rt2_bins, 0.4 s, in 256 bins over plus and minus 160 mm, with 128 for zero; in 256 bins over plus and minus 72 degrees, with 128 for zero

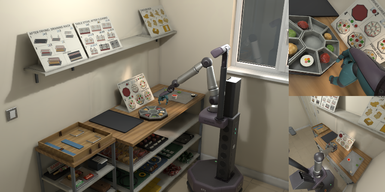R 523 159 80, 0 0 -100, 92 38 0, 30, tips 15 16 124, 15 78 125, 7 43 74, -10 40 66, -21 39 59. Base. Camera -1119 2803 1406, 53 -76 -37, -82 -57 0

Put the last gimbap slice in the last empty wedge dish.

0 115 40 129 128 128 95 175 128 128 128 128 128 128 128 128 128 128 128 128 128 128 128 128 128 128
